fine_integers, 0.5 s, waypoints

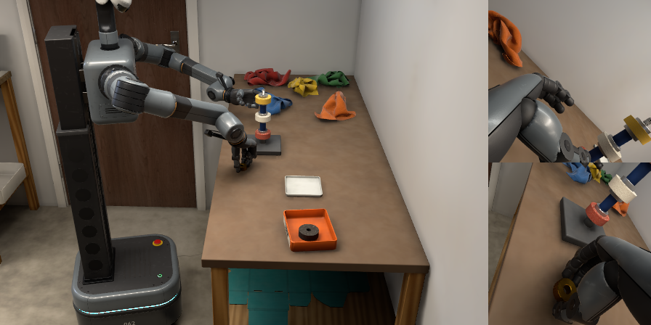R 477 -312 17, 1 0 -100, 63 77 1, 34, tips 17 17 124, 26 69 125, 6 66 125, -13 40 66. L 573 -12 126, 8 -100 0, -100 -8 0, 68, tips 17 -4 123, 27 -89 125, 6 -89 124, -13 -41 66. Camera 188 -1934 934, 16 86 -48, 98 -18 0
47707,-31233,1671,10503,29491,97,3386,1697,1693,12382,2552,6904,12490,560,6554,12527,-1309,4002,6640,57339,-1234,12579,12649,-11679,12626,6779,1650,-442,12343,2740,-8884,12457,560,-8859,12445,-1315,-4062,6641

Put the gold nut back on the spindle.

47746,-31246,1589,10510,29585,145,1235,1743,2846,12217,2501,6028,12374,560,5683,12315,-1312,4002,6545,57423,-1261,12533,12638,-11692,12620,6727,1670,-505,12343,2772,-8899,12447,560,-8926,12438,-1334,-4061,6653
